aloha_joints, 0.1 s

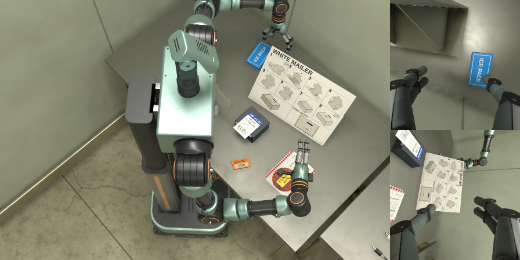R joints 5 8 108 79 -88 -66, 461 -51 1138, 12 94 -31, 4 30 95, 72, tips 0 -46 146, 12 44 147, -12 44 147. L joints -6 62 83 75 -78 -39, 410 534 985, 7 -21 -98, -86 49 -17, 104, tips 0 61 145, 12 -60 147, -12 -59 146. Torso joints 882. Base. Camera 146 -638 2672, -5 40 -92, 100 5 -4
[-0.098, 1.079, 1.448, 1.311, -1.366, -0.677, 0.82, 0.000, 0.061, 0.145, 0.012, -0.060, 0.147, -0.012, -0.059, 0.146, 0.086, 0.140, 1.877, 1.370, -1.533, -1.146, 0.57, 0.000, -0.046, 0.146, 0.012, 0.044, 0.147, -0.012, 0.044, 0.147, 0.882, 0.000, 0.000, 0.000]

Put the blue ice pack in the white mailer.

[-0.150, 1.035, 1.401, 1.181, -1.325, -0.728, 0.82, 0.000, 0.061, 0.145, 0.012, -0.060, 0.147, -0.012, -0.060, 0.146, 0.086, 0.140, 1.878, 1.370, -1.533, -1.146, 0.57, 0.000, -0.046, 0.146, 0.012, 0.044, 0.146, -0.012, 0.044, 0.146, 0.882, 0.000, 0.000, 0.000]
